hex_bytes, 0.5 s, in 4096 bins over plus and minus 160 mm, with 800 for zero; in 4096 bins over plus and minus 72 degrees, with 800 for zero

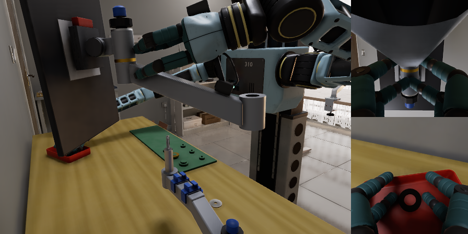R -468 369 871, -57 53 -63, -74 0 67, 47, tips 19 -32 131, 19 32 131, -19 28 130, -19 -28 130. L -53 14 387, -93 28 22, -24 -2 -97, 25, tips 20 20 129, 19 -21 131, -19 -5 124, -19 5 124. Base. Camera 1180, -1 27 96, 100 4 0

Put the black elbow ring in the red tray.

8838057A680080080092680080080080080080080080E8078007EF807800800800800800800E8D800800800800800800800800800800800800800800800
